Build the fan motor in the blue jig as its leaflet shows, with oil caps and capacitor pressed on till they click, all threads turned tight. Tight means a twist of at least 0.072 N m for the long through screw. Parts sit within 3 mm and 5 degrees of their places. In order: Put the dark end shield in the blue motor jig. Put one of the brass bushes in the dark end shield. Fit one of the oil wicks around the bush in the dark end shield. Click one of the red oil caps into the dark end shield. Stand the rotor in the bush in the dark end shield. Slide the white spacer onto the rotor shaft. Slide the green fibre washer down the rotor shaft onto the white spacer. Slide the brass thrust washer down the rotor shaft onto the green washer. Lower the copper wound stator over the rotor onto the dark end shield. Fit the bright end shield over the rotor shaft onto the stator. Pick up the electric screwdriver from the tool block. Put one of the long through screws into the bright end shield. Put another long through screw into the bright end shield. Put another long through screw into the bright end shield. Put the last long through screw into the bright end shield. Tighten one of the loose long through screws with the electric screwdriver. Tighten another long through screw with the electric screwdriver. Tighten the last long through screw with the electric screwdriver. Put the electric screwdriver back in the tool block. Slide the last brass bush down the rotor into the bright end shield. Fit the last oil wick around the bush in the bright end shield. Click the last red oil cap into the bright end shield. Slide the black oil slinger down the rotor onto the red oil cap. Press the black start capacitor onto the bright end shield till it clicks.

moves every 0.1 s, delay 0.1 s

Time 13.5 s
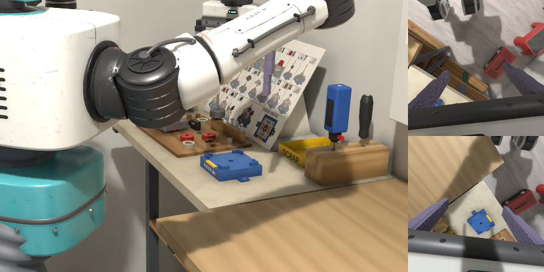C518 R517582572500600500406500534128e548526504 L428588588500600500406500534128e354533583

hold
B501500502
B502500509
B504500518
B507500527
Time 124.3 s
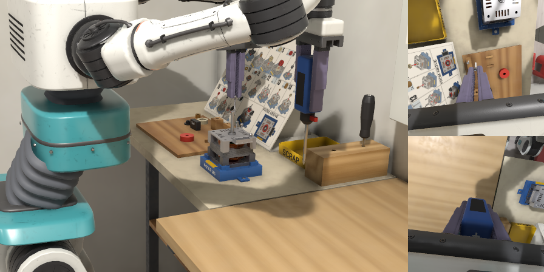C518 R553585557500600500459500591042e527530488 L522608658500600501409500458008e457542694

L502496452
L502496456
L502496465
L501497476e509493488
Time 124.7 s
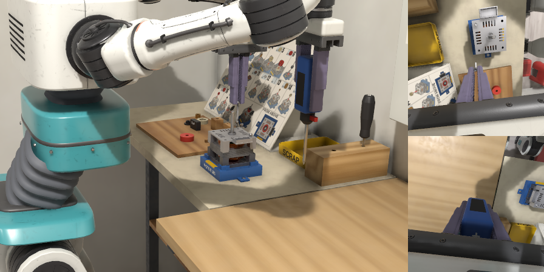C518 R553585557500600500459500591042e527530488 L523606639500600501409500458008e466540686

L500499488e504495494
hold
hold
hold
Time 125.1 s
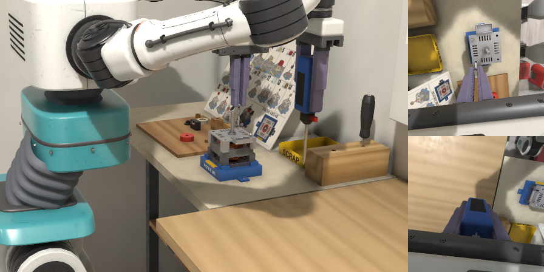C518 R553585557500600500459500591042e527530488 L523605630500600500409500458008e469538682

L500503500
L499507500
L499508500
L500506500
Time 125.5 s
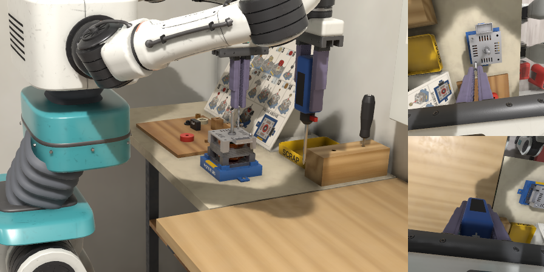C518 R553585557500600500459500591042e527530488 L523606631500600500409500458008e469539682

hold
hold
hold
L500508500
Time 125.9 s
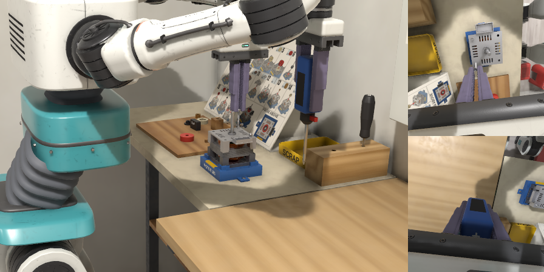C518 R553585557500600500459500591042e527530488 L523609631500600500409500458008e469540682

L500516500
L500520500
L500520500
L499516500
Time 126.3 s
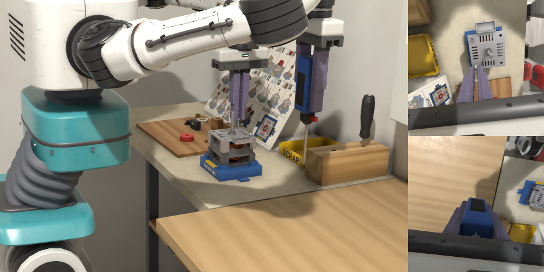C518 R553585557500600500459500591042e527530488 L523615630500600500409500458008e469543683

L500510500
L500504500
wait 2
L500501500500500500510
L500501500500500500507
hold
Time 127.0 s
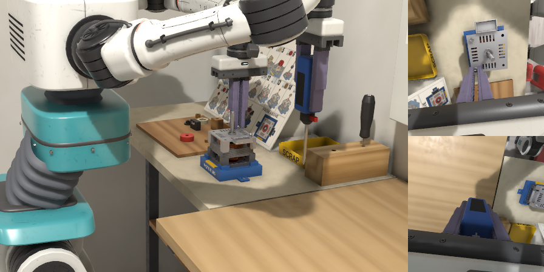C518 R553585557500600500459500591042e527530488 L523619630500600500409500458008e470545683

hold
hold
hold
hold
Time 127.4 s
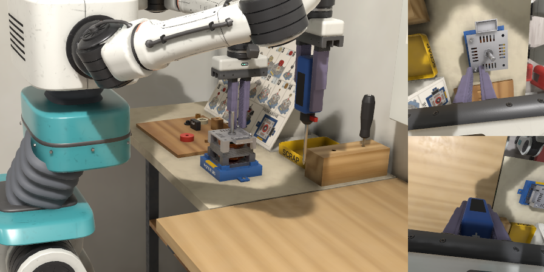C518 R553585557500600500459500591042e527530488 L523619630500600500409500458015e470545683

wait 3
L500491500
L500482502
L500478513
L501481525500500500506
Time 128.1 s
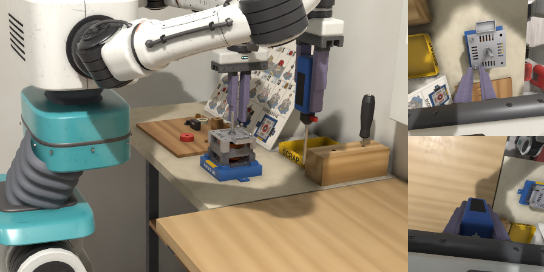C518 R553585557500600500459500591042e527530488 L523616631500600500409500458015e469544683

L501495535
L501509542
L501516545
L502516545
